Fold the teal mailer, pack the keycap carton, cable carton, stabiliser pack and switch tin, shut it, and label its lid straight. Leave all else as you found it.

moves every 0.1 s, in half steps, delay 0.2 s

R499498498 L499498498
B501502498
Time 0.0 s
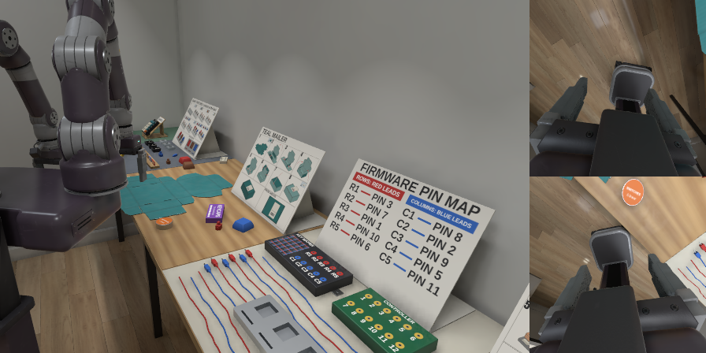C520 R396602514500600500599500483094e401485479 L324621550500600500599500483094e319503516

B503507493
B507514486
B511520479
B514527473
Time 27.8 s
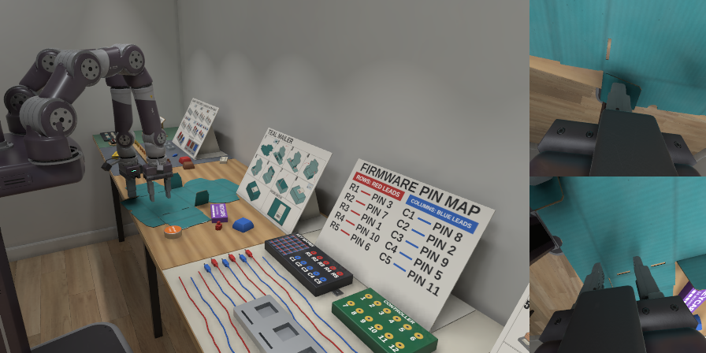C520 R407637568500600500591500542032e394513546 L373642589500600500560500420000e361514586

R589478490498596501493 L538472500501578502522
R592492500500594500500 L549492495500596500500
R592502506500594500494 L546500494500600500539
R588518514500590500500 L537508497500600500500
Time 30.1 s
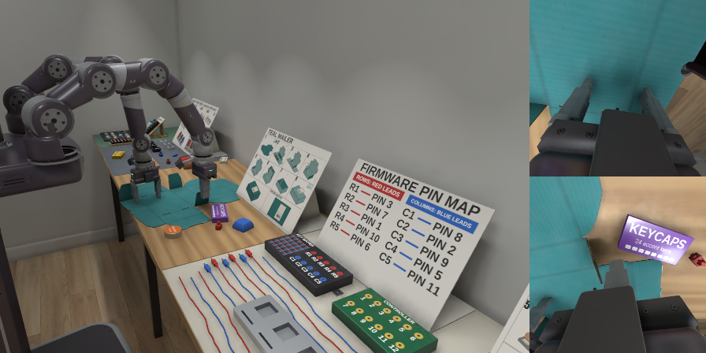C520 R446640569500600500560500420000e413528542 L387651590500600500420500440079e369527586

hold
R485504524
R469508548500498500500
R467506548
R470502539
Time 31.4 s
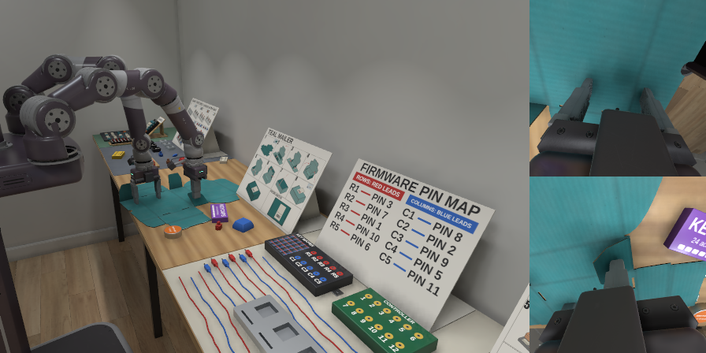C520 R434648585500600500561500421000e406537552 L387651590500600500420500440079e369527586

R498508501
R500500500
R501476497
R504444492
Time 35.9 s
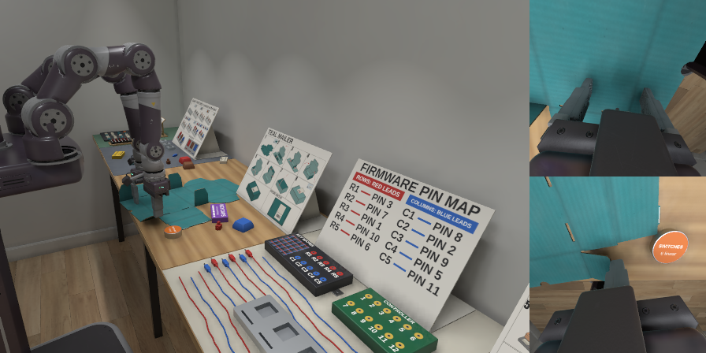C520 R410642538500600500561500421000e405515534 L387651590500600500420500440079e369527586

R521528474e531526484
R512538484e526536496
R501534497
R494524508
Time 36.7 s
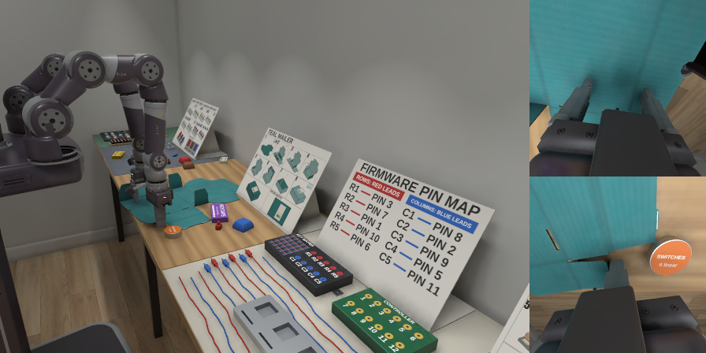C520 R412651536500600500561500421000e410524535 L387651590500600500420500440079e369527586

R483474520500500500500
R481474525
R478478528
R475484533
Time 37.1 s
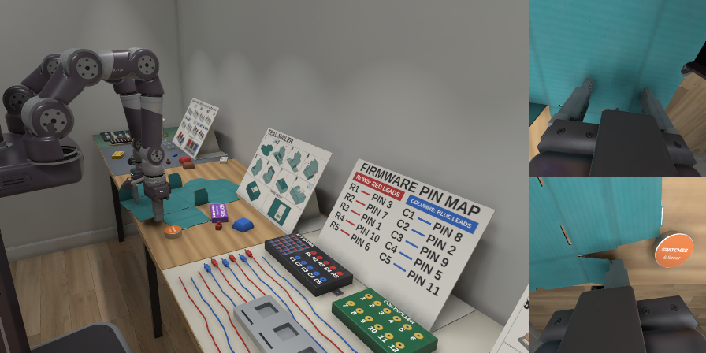C520 R409645538500600500561499421000e406518537 L387651590500600500420500440079e369527586

R472490536
R474488538
R476492535
R476498535
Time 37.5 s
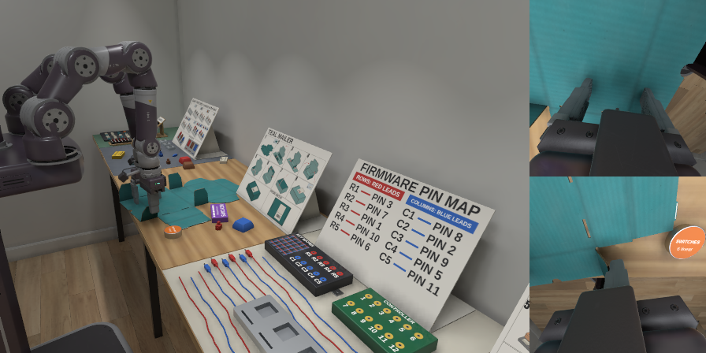C520 R404642545500600500561499421000e399515542 L387651590500600500420500440080e369527586

R475506533
R478512530
R481520527
R484524522
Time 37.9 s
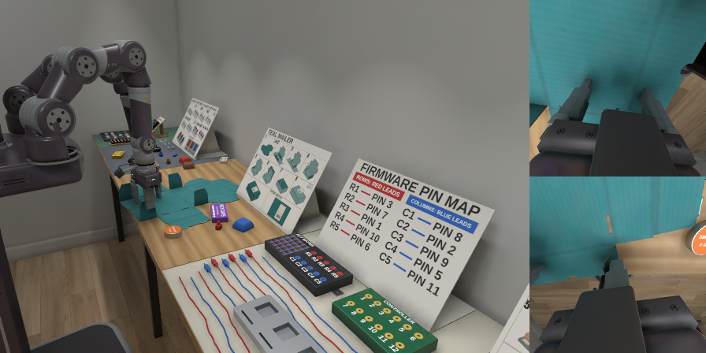C520 R399643552500600500561500421000e394516547 L387651590500600500420500440080e369527586

R488526516
R494526513
R496522508
R499514503
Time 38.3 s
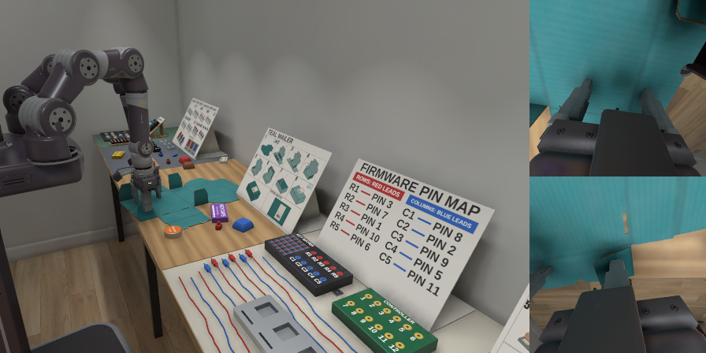C520 R396648556500600499561499421000e392522551 L387651590500600500420500440080e369527586

R499508503
R500500500
R501474497
R504444494
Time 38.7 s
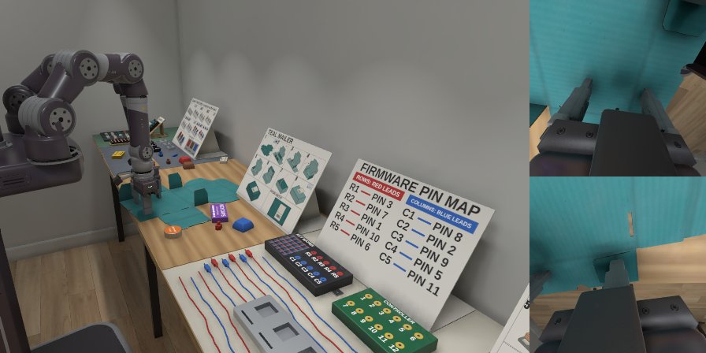C520 R395651556500600500561500421000e392524551 L387651590500600500420500440080e369527586

R510420486
R514414477500494500500 L497508499
R505440469500458500500 L503492495497498499500
R492474463497422499500 L510474491494498496500
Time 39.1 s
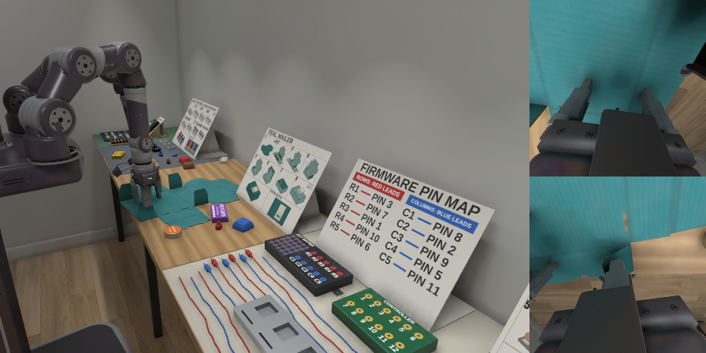C520 R397638555500600500562500421000e391509544 L387651590500600500420500440080e369527586

R488492468498416501500 L527472481486500490500
R486498475500426500500 L547482470478500484500
R487504479499430498500 L559488462472500479500
R485510480499420498500 L571490454467500475500
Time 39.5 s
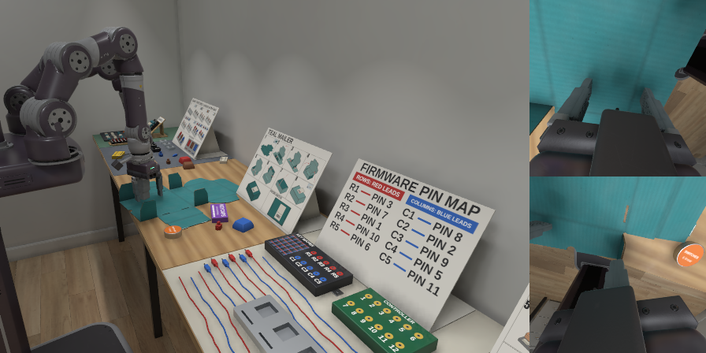C520 R396632548500600500593500463000e391506540 L392647586506600492421500439080e365525586

R482518476498408501500 L576490450464500474500
R481530481498402501500 L567490460469498476500
R482542485500410500500 L549496470477498482500
R488548489499440498500 L530512476488500489500
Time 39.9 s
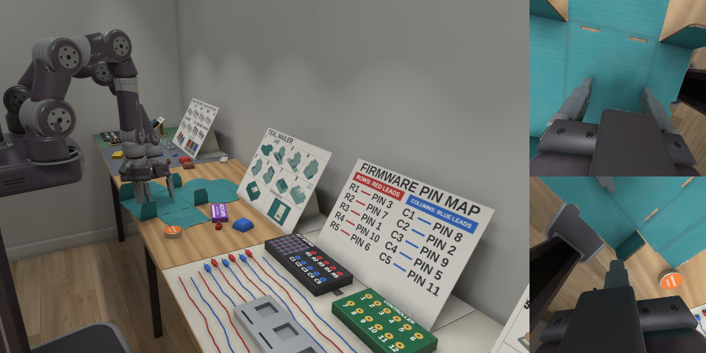C520 R393636543500600500597500526000e387510536 L407645577522593470420499439080e362533586

R493546492499470498500 L515524481
R494526496 L505526490
R497508499 L501522497
L497516499
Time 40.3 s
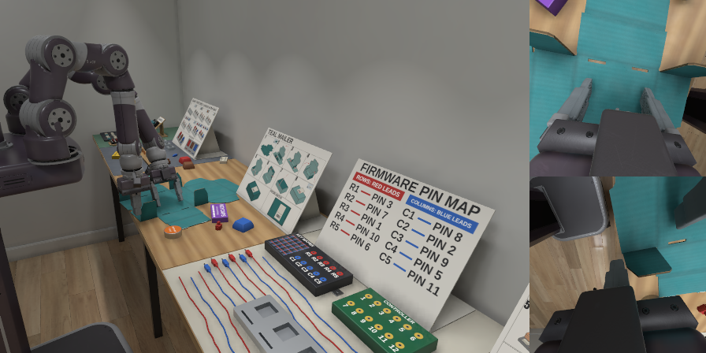C520 R391646541500600499579500561000e385519534 L413649572528589463421500439080e363539585

L496518499
L496520499
hold
hold
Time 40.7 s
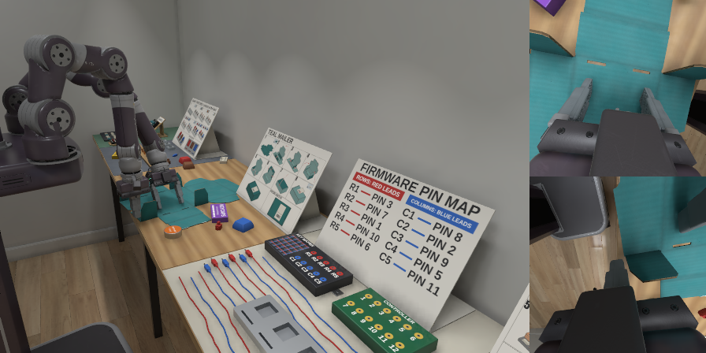C520 R390646541501600500579500561000e385520534 L414649572529588463421500439079e363540586

hold
hold
R503500503
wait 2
R503498501
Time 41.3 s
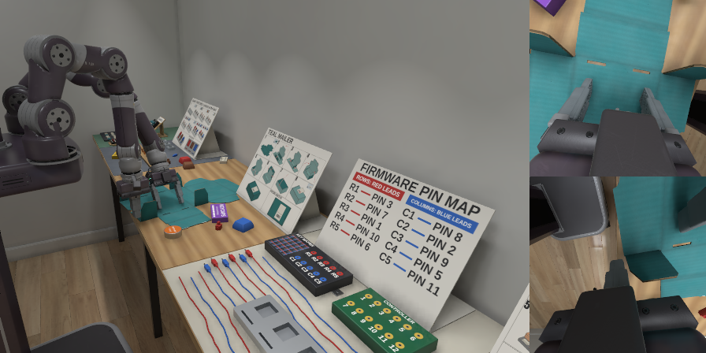C520 R391646541500600500579500561000e386520534 L414649572529588463421500439079e363540586

R506496504
R508494506500498500500
R508490506
R509484508
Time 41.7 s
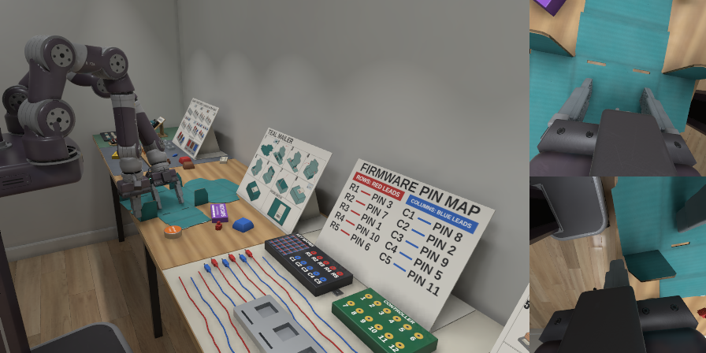C520 R391646542500600500579500561000e386519535 L414649572529588463421500439079e363540586

R511480509
R514478512
R518476517
R521476520
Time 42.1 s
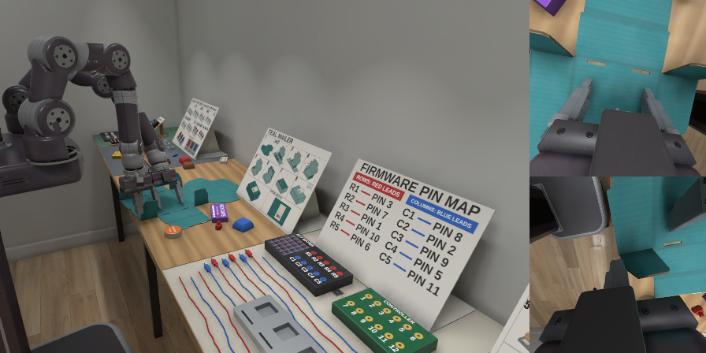C520 R393642543500600500579500562000e388515537 L414649572529588463421500439079e363540586

R526480523
R529482526
R533486529
R533490531
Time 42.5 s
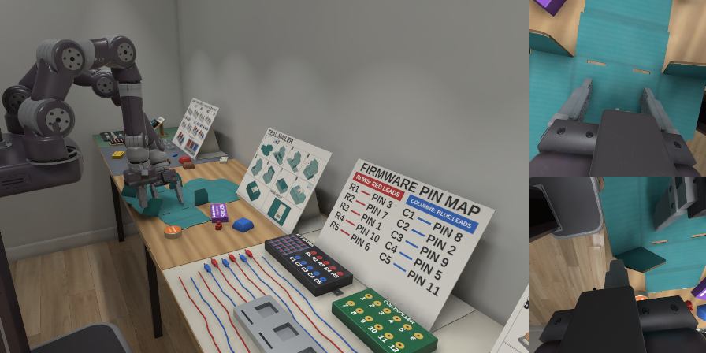C520 R397637546500600499579501562000e393510541 L414649572529588463421501439079e363540586

R536496533
R535502531
R532506528
R527510525
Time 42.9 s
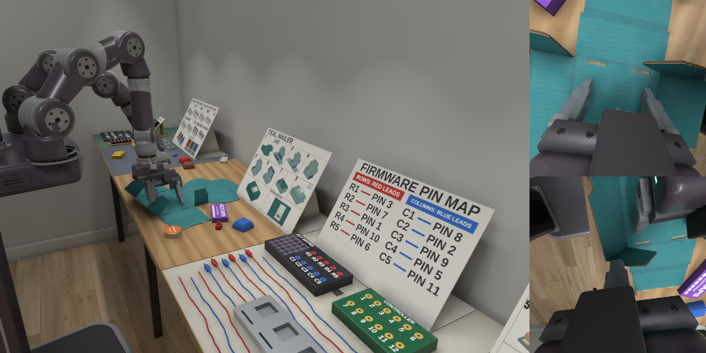C520 R403635552500600499579500562000e398509546 L414649572529588463421501439079e363540586

R522512522
R519514519
R515514514
R511514509499500504540
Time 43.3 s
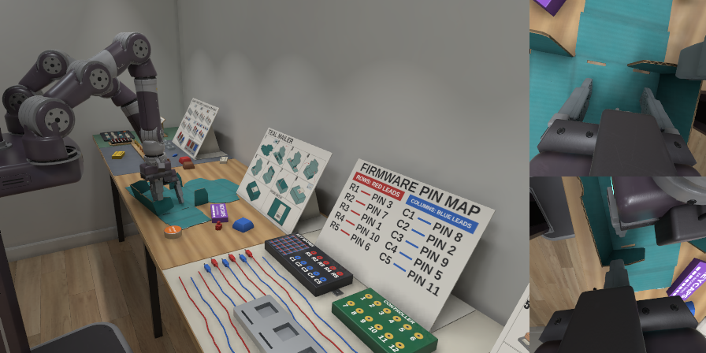C520 R408636556502600500579498562000e400510548 L414649572529588463421500439079e363540586

R521488514499500504540
R538454521501500504540
R564454542503500503540
R582480558503500503539
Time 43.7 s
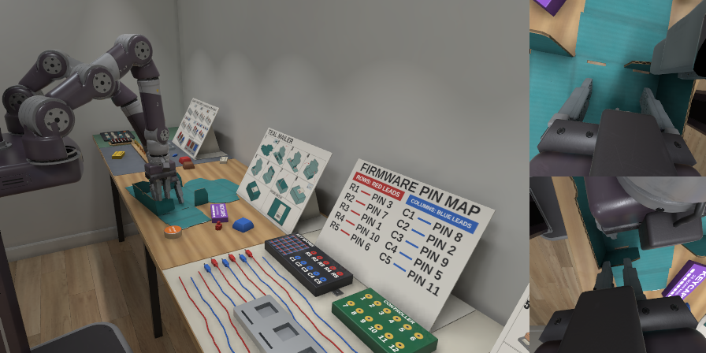C520 R412634559500600500579500562042e401508545 L414649572529588463421500439079e363540586

R592498569506500504500
R593504573508500506500
R577530563508500504500
R558562549507500502500
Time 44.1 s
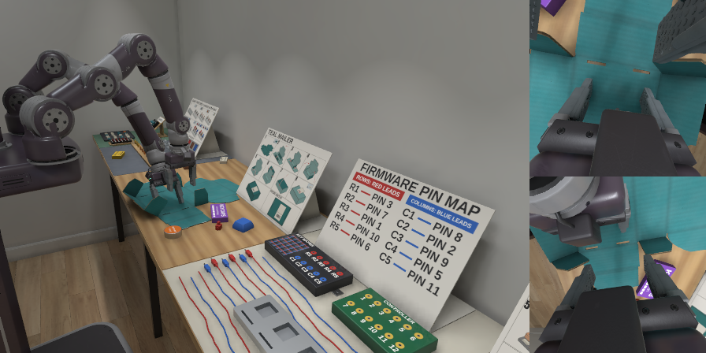C520 R430630572497600503579501562081e408515544 L414649572529588463421500439079e363540586

R533572529
R509566510
R498542501502502499500
R497518499
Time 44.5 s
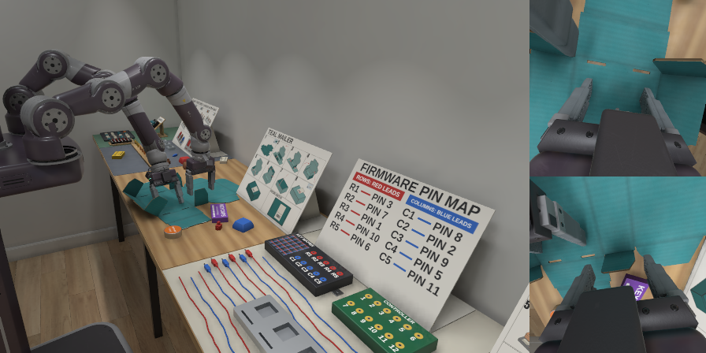C520 R441642581495600506579501562081e413531548 L414649572529588463421500439079e363540585

hold
hold
hold
hold
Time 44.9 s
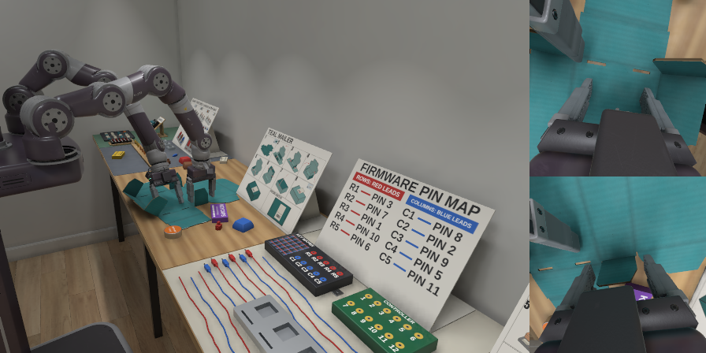C520 R440646580495600507579500561081e414533548 L414649572529588463421500439079e363540586

hold
R500500500
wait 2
R494500496
R489498491
R489494491
R489488491
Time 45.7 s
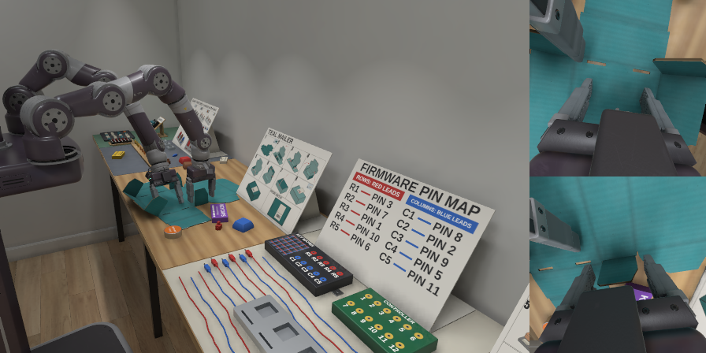C520 R439646580495600507579500561081e413532548 L414649572529588463421500439079e363540586

R486482490
R484478488
R481476485
R473478481
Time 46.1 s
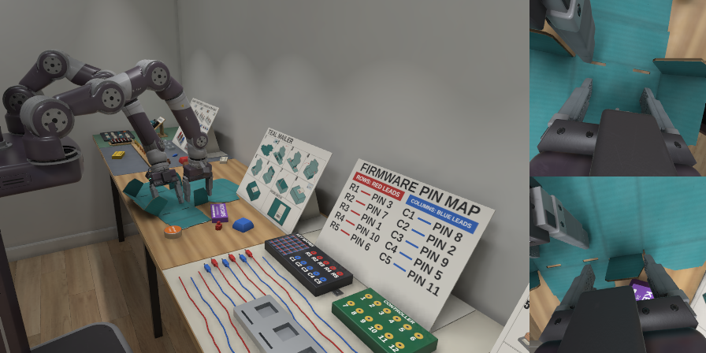C520 R437642578496600507579499561082e412526547 L414649572529588462421500439079e363540586

R468482472497490503500
R466490467496480506500
R467496462496472506506
R466500460494466506500
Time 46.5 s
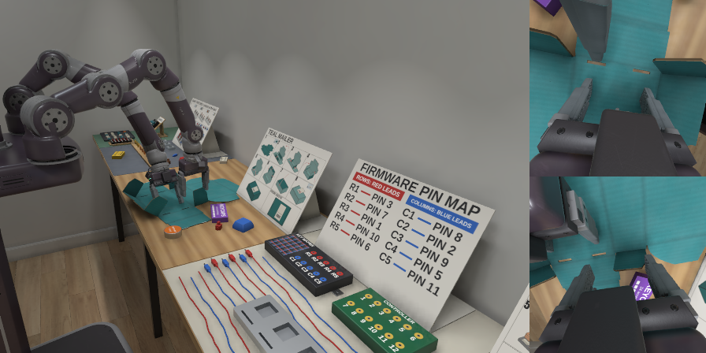C520 R434636575497600509576496565083e410519545 L414649572529588462421500439079e363540586

R466506460492464507500
R467512462490466509500
R468518466489474510500
R467524471489484510500
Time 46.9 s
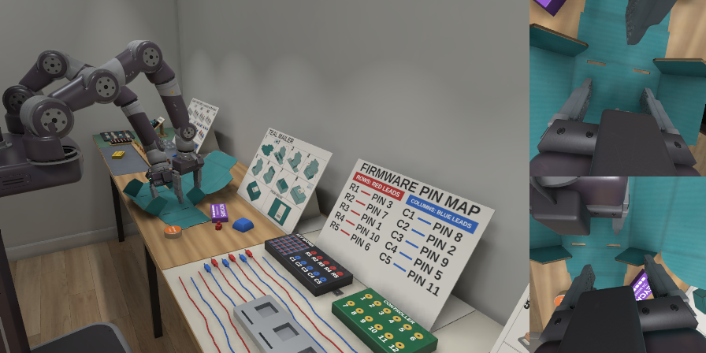C520 R429634568496600507559496581081e409514542 L414649572529588463421500439079e363540586

R469528474490492507510
R475532481 L496516499
R484534488 L489494506
R491538492492500509491 L478468511499498503473
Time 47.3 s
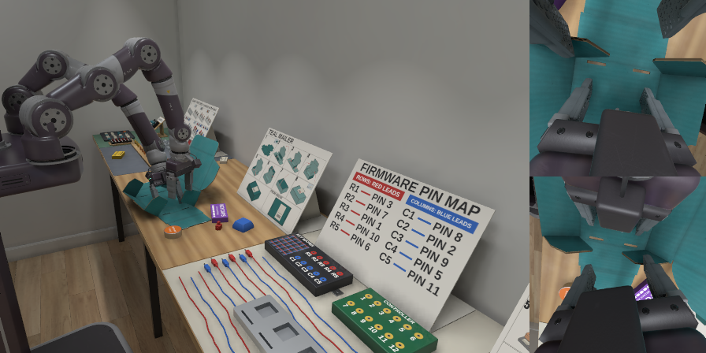C520 R423634563494600505551499586090e408513542 L414649572529588463421501439079e363540586

L469432514499494503500
L450414508497492505460
R497532499 L434422485496488506469
L426442461494484508468
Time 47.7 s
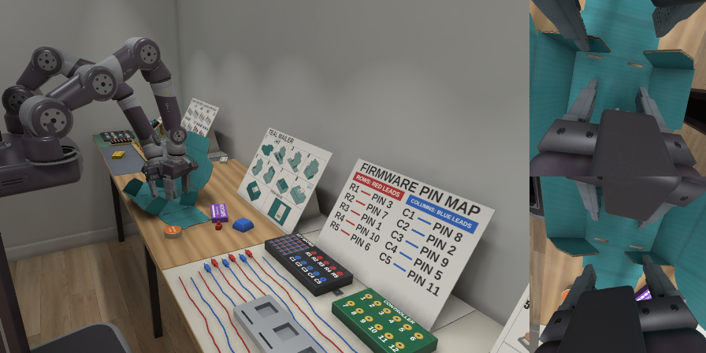C520 R422635562494600505550499587077e409513542 L407639574529588463423499437040e356527586

L427474437495484510500
L434504420494488508495
L454534414
L472554421499502503500
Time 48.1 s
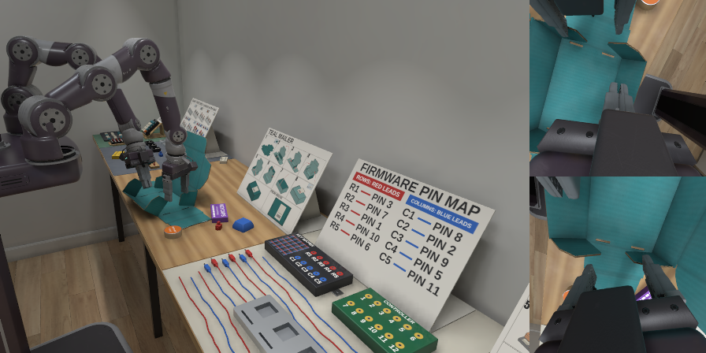C520 R421636562493600505550499587077e409514542 L391629563530588464430494428000e345517578

L490560451e511546469
L503554484500504500500
L516534505
L522510516
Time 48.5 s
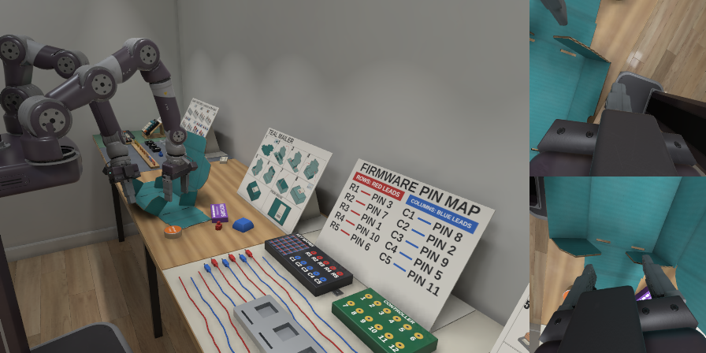C520 R421636561493600505550499587076e409514542 L386640549529589464431493428000e345527571

L522494516499504498500
L519484515501508497500
L522482516503510497500
L522484516503510497500
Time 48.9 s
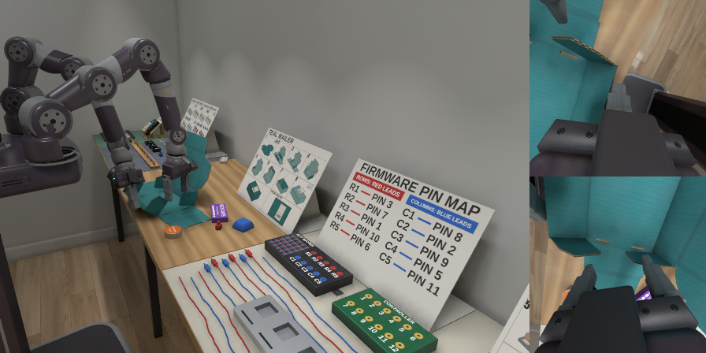C520 R421636562493600505550499587077e409514542 L389642552529588463428494431000e348527573

L524486515503510497500
L524488515503508495500
R497506497 L519488515503508495500
R494506496494502502500 L515490514503506497500
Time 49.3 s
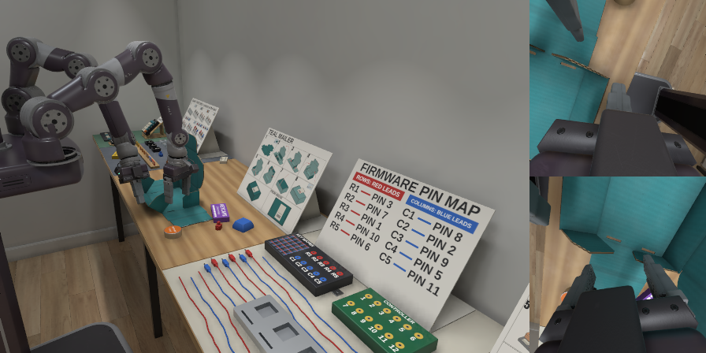C520 R422638562492600503550501587079e409516543 L394638555528588463423498436000e349524574

R494502500485506507500 L514494512502504499500
R490500503478516511500 L514498510
R487500506480530509500 L509500508
R486504509487542504500
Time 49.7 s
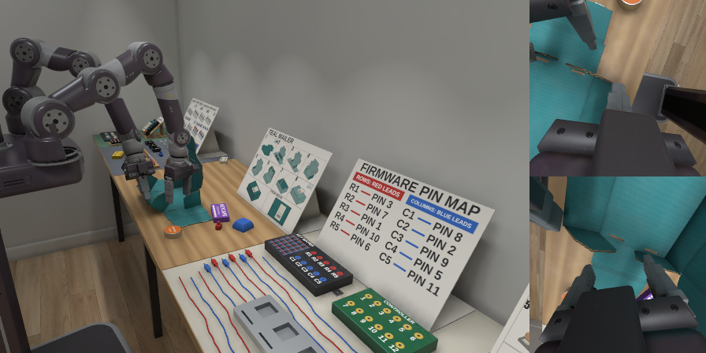C520 R422638563489599498553508584079e408517545 L398636558528588463420500439000e351524576

R488506508491542499500
R491506505494534496500
R495508504501520489500
R496510501504508486500
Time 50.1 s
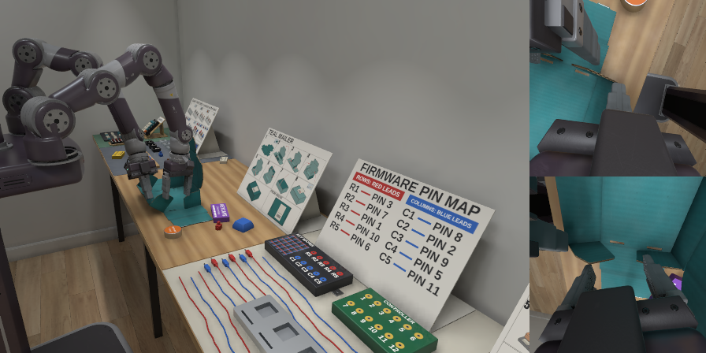C520 R420637565488599493574513565079e406517547 L399636559528588463421500439000e352524576

R497510499506502486500
R499510498508500487500
hold
R499504498502500499500
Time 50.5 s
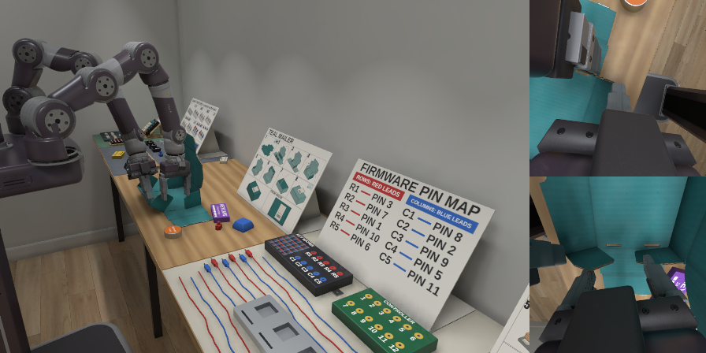C520 R419638565499600498579502561079e404515548 L399636559528588463421500439000e352524576

hold
hold
L488486516501504502500
L481472538502508506500
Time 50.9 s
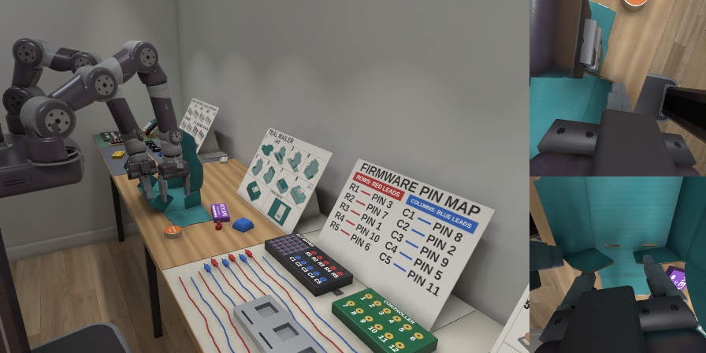C520 R419639565501600501579499561079e404515547 L399636559528588463421500439000e352524576

L478462562504510507500
L480462582508512506500
L491472595511512503500
L503484602513510500500
